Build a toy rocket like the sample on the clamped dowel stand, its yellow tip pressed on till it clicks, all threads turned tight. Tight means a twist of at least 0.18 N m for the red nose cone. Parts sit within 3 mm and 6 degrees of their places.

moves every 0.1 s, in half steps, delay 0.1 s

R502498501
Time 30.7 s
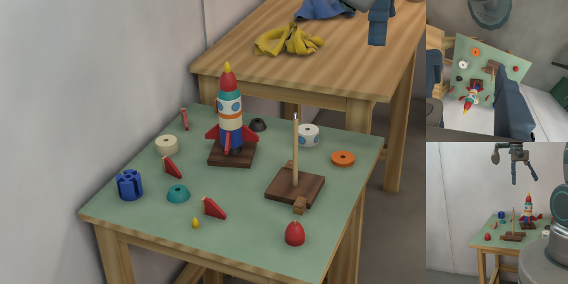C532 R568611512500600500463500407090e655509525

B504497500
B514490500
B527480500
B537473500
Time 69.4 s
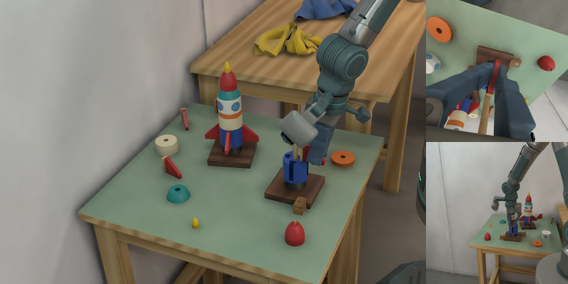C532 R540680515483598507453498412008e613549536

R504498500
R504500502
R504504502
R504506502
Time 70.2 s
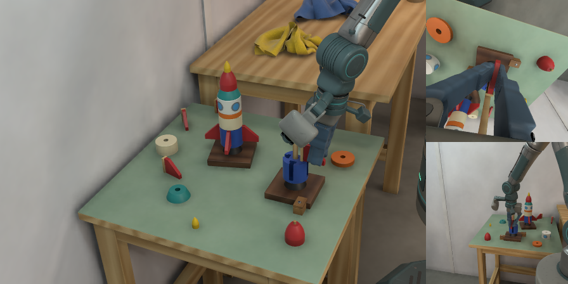C532 R540680515483598506452497412008e613549536

R502502501
R504496502
R504496502499500497500
hold
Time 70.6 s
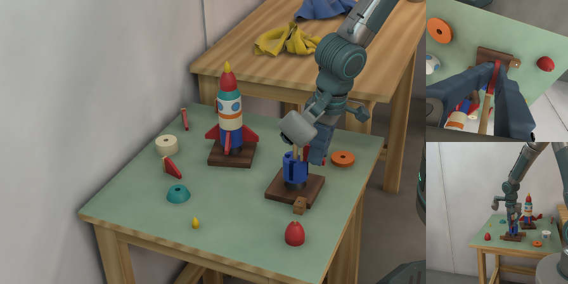C532 R540680515484599506452498412008e613549536

R502500501
R502502501
R504506502
R504508502
R502508501
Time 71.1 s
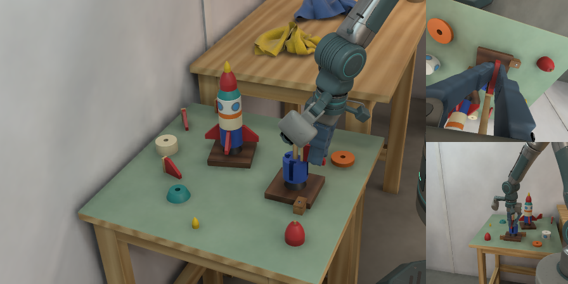C532 R540680515484599506452498412008e613549536

hold
hold
hold
R504502502
R504496502
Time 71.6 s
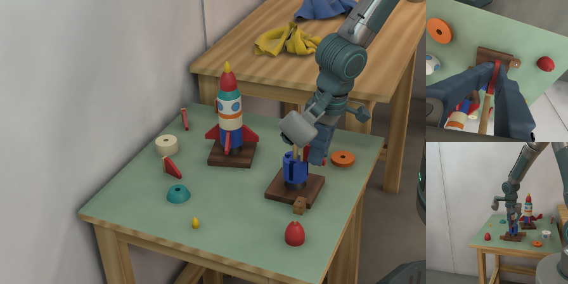C532 R540680515484598506452498412008e613549536

hold
hold
R504498500
R502502501
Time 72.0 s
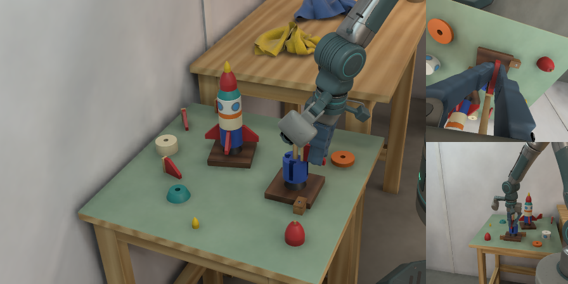C532 R540680515485599506452498412008e613549536

R502504501
R502506501
hold
hold
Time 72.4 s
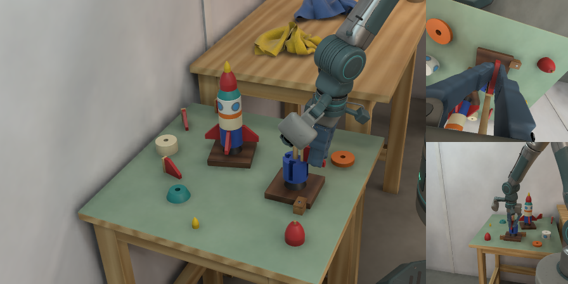C532 R540681515485599506452498412008e613549536

hold
R504512502500496500500
R504526502500494500500
R505536503500494500500
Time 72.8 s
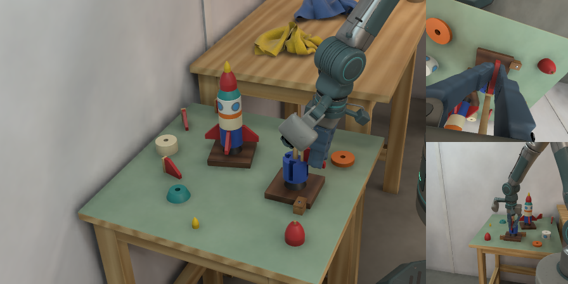C532 R541683515485599506454498411008e612550536

R505534503500494500500
R505528503
R504522502
R502510501500498500500
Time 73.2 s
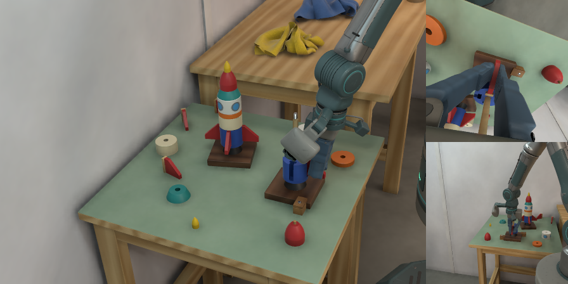C532 R541690516484599506457498410008e607552534

R502504501500498500521
hold
hold
hold
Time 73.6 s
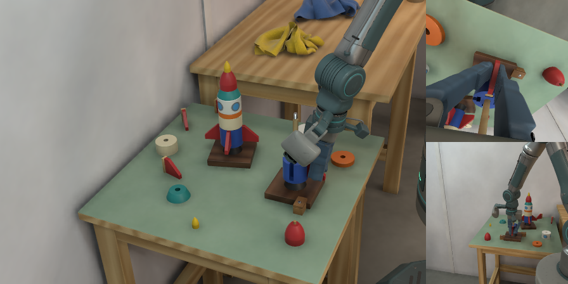C532 R541691516484599506457498410019e606553534

hold
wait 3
R499496493
R498492487
R504480484
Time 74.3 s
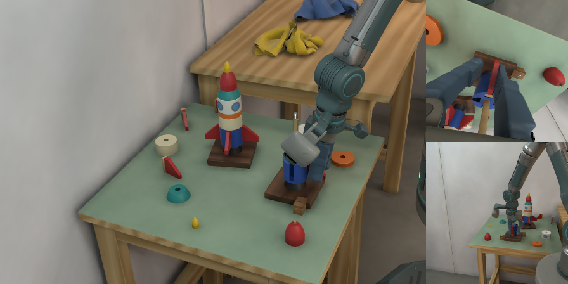C532 R541691515485599505457498410029e606553533

R511466483
R508452477
R495448468
R472454463500502500500
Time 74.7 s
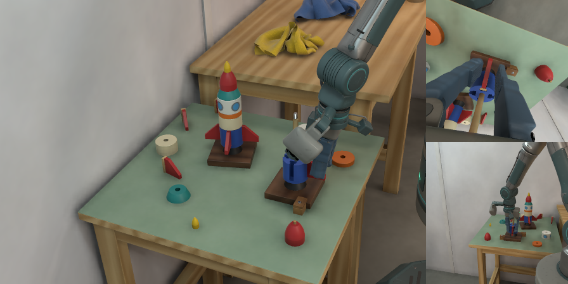C532 R541685511484599506457498410029e610551533

R450464462500504500500
R425476471500506500500
R405484483500508500500
R389492500499510502500
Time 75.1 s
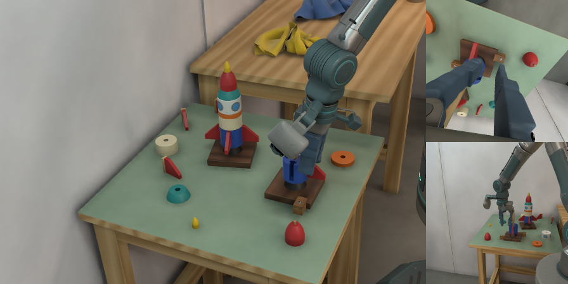C532 R531678504485599506455499411029e607553531

R383498515501512503505
R384504531501512503500
R385508541501514503509
R388510553501514503500
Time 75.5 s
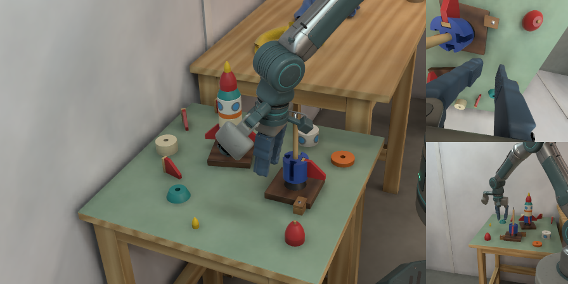C532 R507678505486599508448499415029e592562529

R392510562503514504500
R397512570503514504500
R400514573503512504500
R403516580501510503500
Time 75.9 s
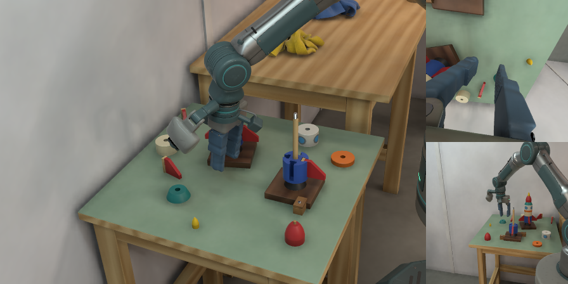C532 R484681517486598511439500421038e577575532

R408516582501510503500
R421518580
R435518570501504503500
R459512546
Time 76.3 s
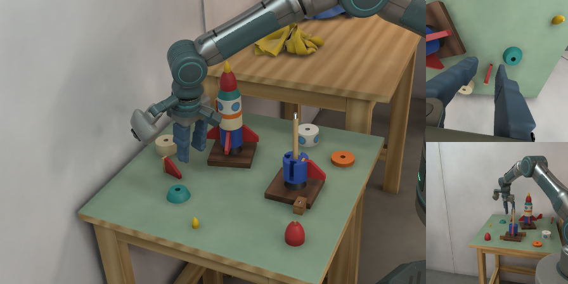C532 R465685533487598512434500425038e563591539

R483506523
R497500505
R504500502501500503500
hold
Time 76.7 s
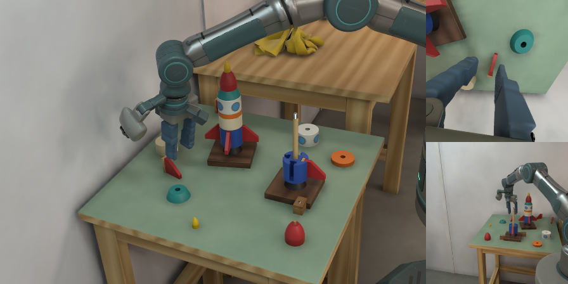C532 R459687539487598512433500425038e560598541

R502496501
hold
hold
R501508503
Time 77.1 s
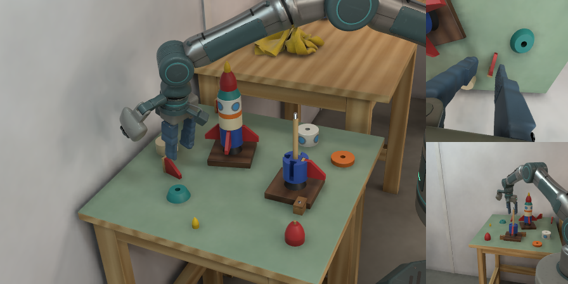C532 R459687540486598512433500425038e560598541

R499520506500498500500
R498534508
R496540507
R496544507
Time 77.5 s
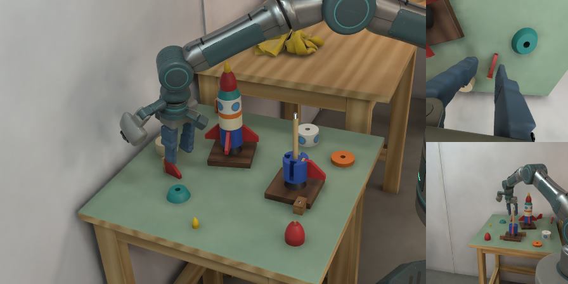C532 R458691540486598512434500425038e559600542

R496544507
R498534508
R501524507500500500478
R502512505
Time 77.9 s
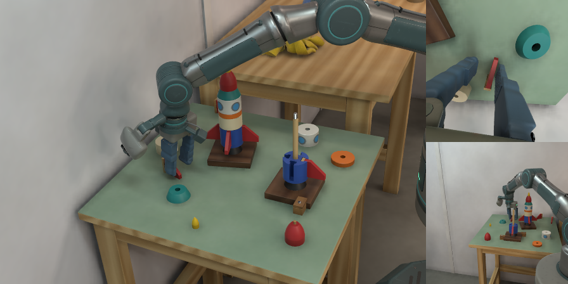C532 R457701542486598512434500425038e556606542

R504504505
R505500503
hold
hold
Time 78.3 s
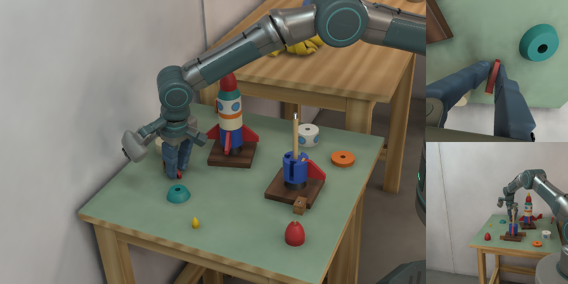C532 R457703543486598512434500425016e556607543

R502496501500500500484
hold
hold
hold
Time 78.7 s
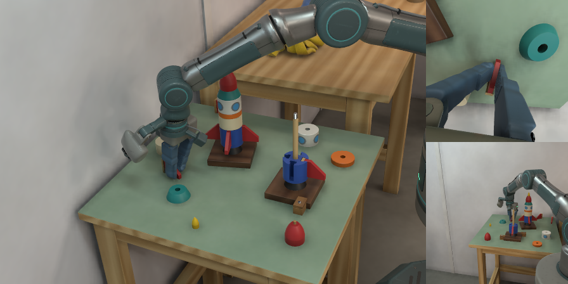C532 R457703543486598512434500425008e556607543

hold
hold
R504466500501498503500
R509432500499494502500
R518398500500482500500
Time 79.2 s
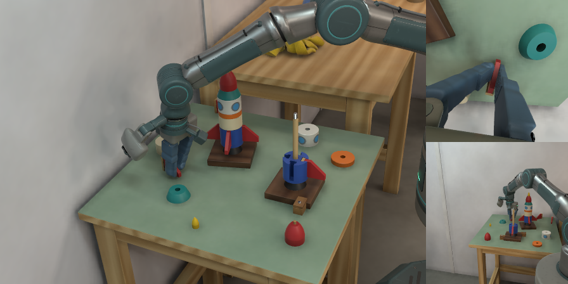C532 R457699542485598513435500424008e556605543

R529388502500466500500
R543384500500452500500
R558390502498442499500
R572406502499438497500
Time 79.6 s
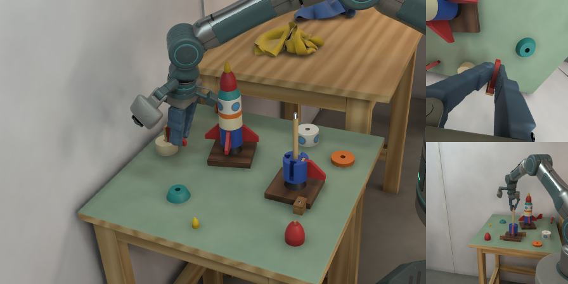C532 R464677542482598508458500409008e565588544

R581422500499436497500
R587438499501436498500
R591450499499436497500
R594462498499436497500
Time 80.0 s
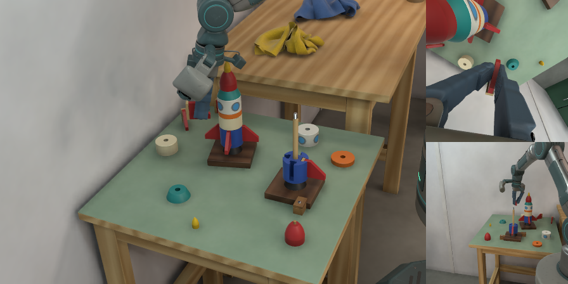C532 R480662542480598500503500400008e581568547

R595470496499436497500
R599478494499436497500
R604482492499436497500
R611488491499434497500
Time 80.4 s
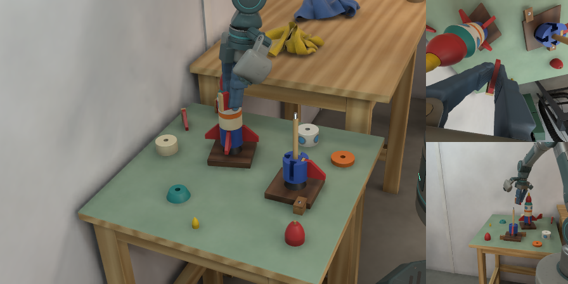C532 R500656541482598491548500412008e597556549

R618492486499436497500
R621498481499440497500
R620500476501446498500
R601504472499458497500
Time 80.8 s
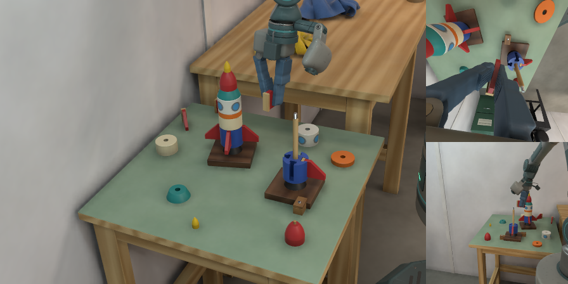C532 R524655538488598484581501442008e614548550

R573504473499472497500
R539506482499486497500
R516504491
hold
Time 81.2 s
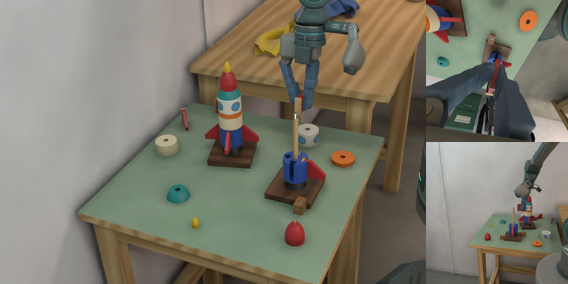C532 R536656534491598483590500457008e624544550

R503500499
hold
hold
R503532499501496498500
R502566496501494494500
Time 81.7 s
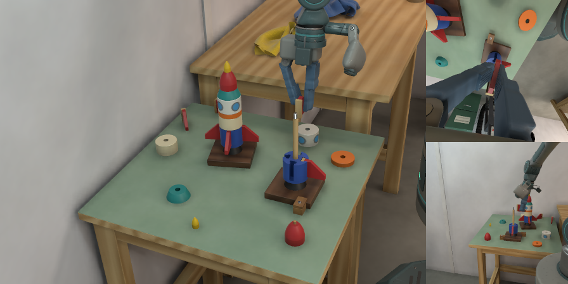C532 R536657533492598483590500457008e624544550

R499590493
R500586496
R504566497
R504540500
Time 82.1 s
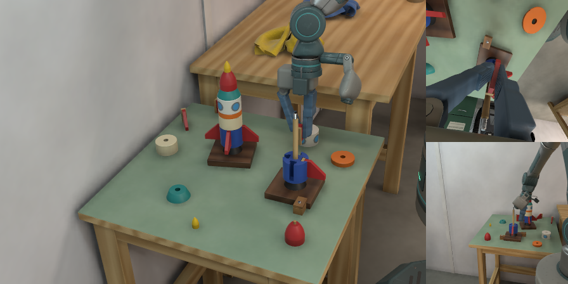C532 R536675532496598483591497459008e612548548

R502516501
hold
hold
R502500501
R502504501501498503500
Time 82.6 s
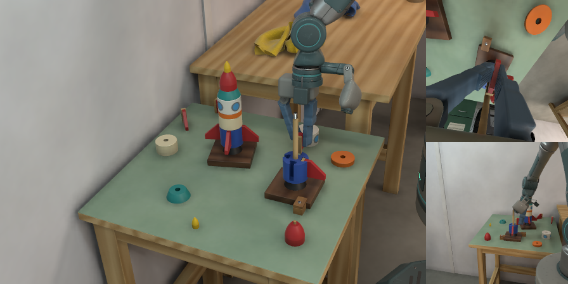C532 R536679532495598483591498459008e609550548

R502506501
R502504501
R502506501
R502506501
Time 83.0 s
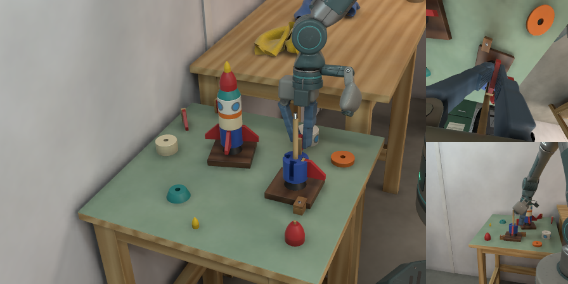C532 R536681532494598483592499460008e608550548

hold
hold
hold
R502512501
R502526501
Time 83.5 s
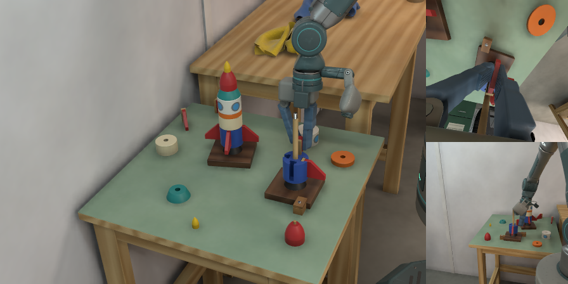C532 R536681532494598483592499460008e607550548

R504536500500502500500
R504534500
R504528500500502500500
R502520501
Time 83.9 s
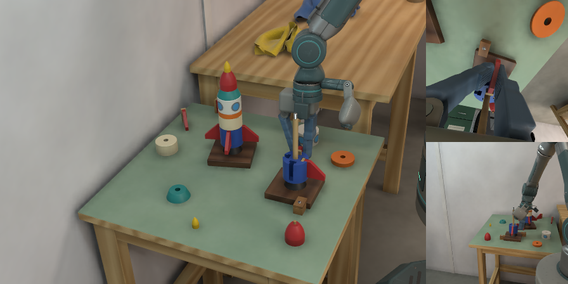C532 R536689532494598484591499459008e603553548

R502510501
R502502501499500502521
hold
hold
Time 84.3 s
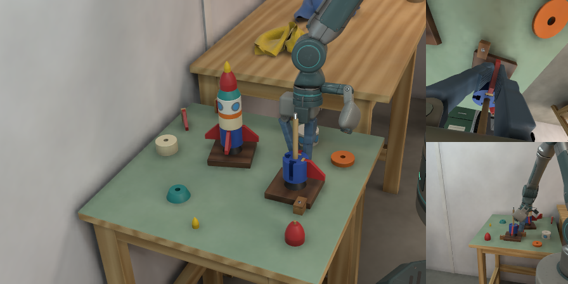C532 R536691532493598483591499459008e601554548

hold
hold
R504498500
hold
R502498501
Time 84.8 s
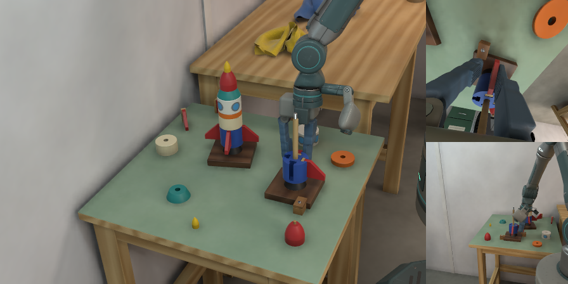C532 R536692532494598483591499459029e601554547

hold
hold
R510496498
R515492497
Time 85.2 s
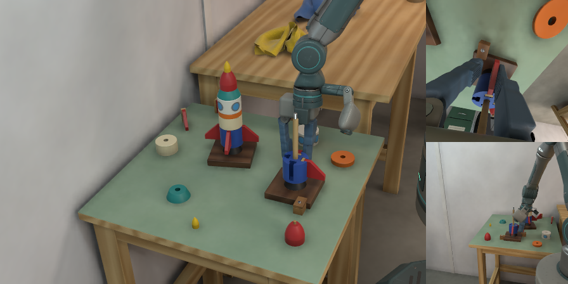C532 R536692532494598483591499459029e600554547

R519484508
R514476525
R508470549
R496466571
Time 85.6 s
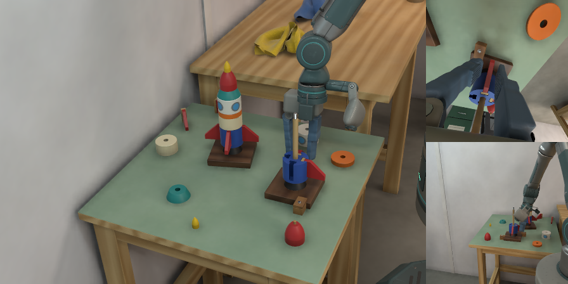C532 R539689534494598483591499459029e604552548

R478464592
R459466607
R441472611
R431480608503500499505
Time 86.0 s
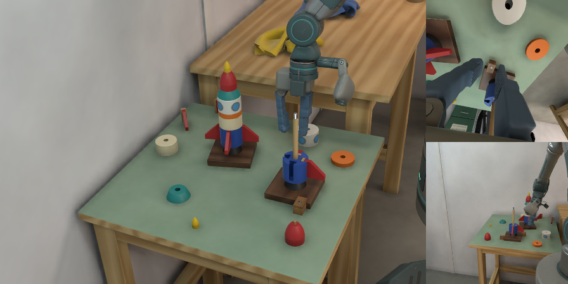C532 R534682552494598482591499459029e606551556

R418486602508490498500
R410490597515478497512
R402496590523464494500
R396500585532454495500
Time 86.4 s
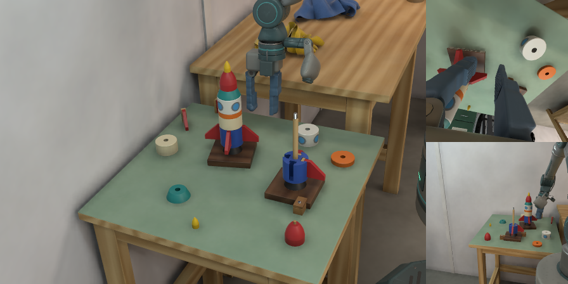C532 R518679573497599486594498466041e595558564

R389506577539446496500
R383510567541442499500
R378516555541442504500
R374518544536444508500
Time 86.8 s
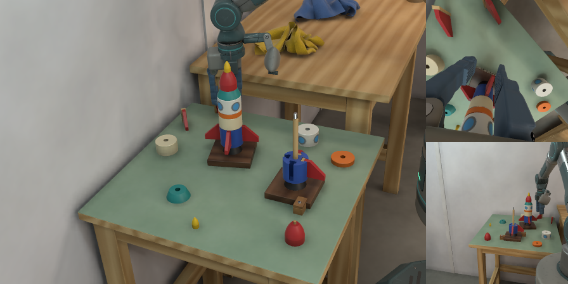C532 R495680590501600510600499501041e578573566

R379522531531454510500
R397524520525466509500
R433520507514480508500
R467510503506490506500
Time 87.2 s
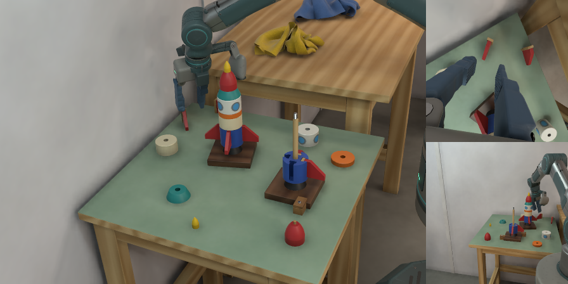C532 R471685597491595529594499533041e565589564

hold
R498500499
hold
hold
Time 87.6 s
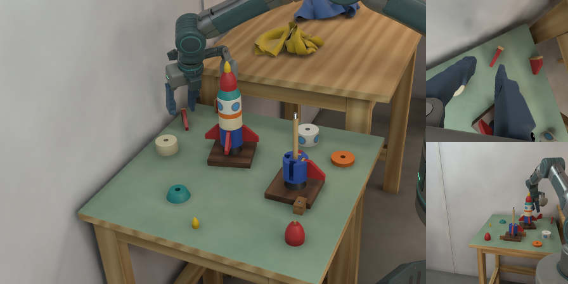C532 R466687597488594531593500537041e563592564

R504508505502502501500
R504520509502504501500
R502534513
R499540515
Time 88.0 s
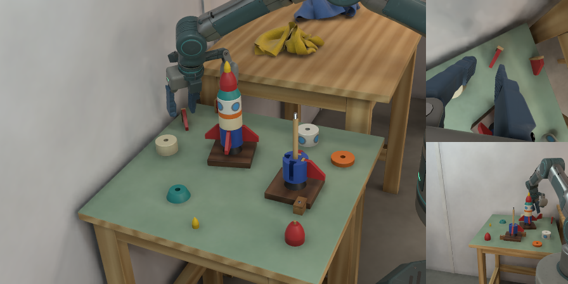C532 R467689598488594532593500536041e562593564

R496542516
R496540516
R495532513
R498524508499500502485
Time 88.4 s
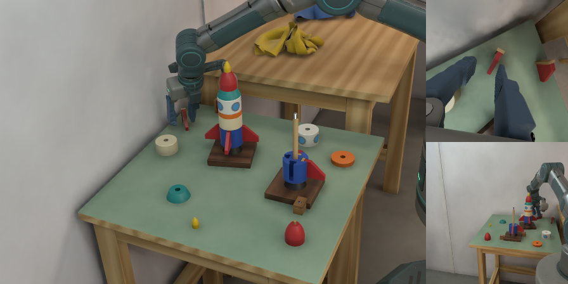C532 R465698601488594532593500535041e560599566

R498514504
R497506501500500500477
R496500500
R495496497
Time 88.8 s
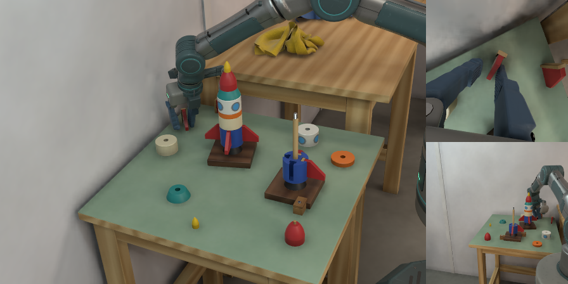C532 R464702602488594532594500535018e558602567

hold
hold
hold
R502498501500500500482
hold
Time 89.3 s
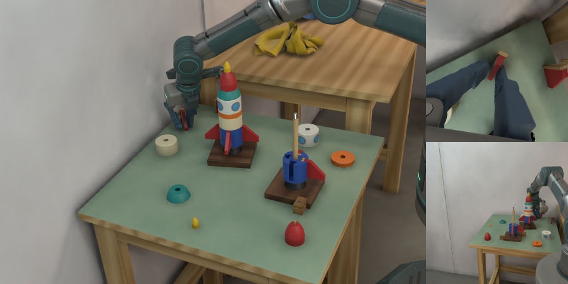C532 R463702602488594532593500535018e558603567

hold
hold
hold
hold
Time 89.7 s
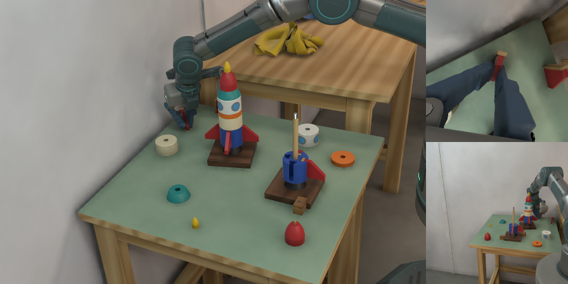C532 R463703602488594532593500535008e558604567

hold
hold
R503472499
R502446496
R503416490
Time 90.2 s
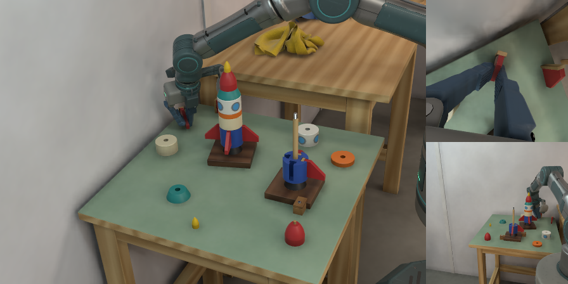C532 R463699602488594532593500536008e558603567

R506400485
R507386474
R507382465
R511382454
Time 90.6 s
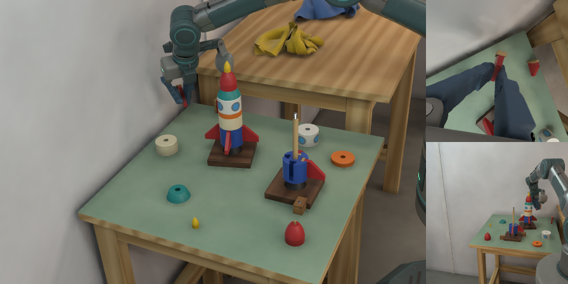C532 R464679598488594532593500536008e562593564

R514384444
R517388434
R519392426
R523400419
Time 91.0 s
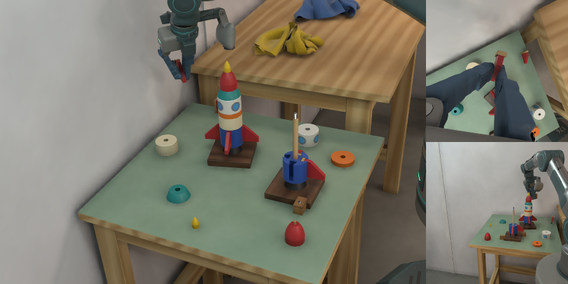C532 R466655585488594532593500536008e568583558

R527408410
R533420404500506500500
R540430399500514500500
R548446394500520500500
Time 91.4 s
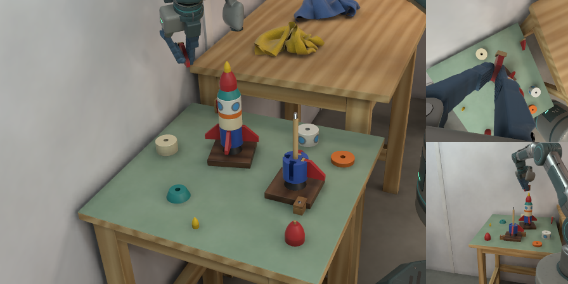C532 R472637566488594533594500533008e574575549

R554462391498524499500
R564480389498528499500
R569498392498530499500
R575520397499532497500
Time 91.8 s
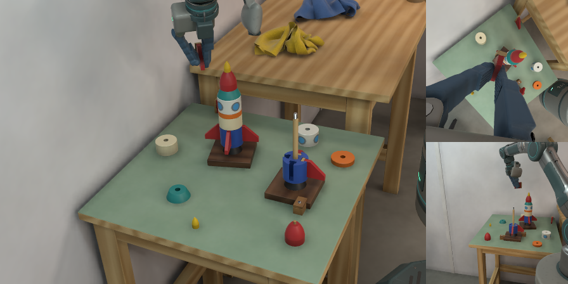C532 R484631543494594534599501515008e580570539

R579538404499534497500
R580556414498536499500
R582568423498536499500
R581580437498536499500
